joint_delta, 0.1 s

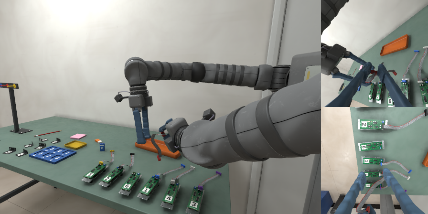R joints 95 28 -96 66 -111 110 20, 628 -180 208, -12 10 -99, -30 -95 -6, 46. L joints 100 25 -125 99 -105 -22 -34, 552 -123 245, 19 -95 -24, -50 11 -86, 16. Camera 626 400 430, -10 -98 -18, -100 9 2

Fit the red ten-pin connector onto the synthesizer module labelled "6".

R500495494500497495473500 L497504506505507508493484
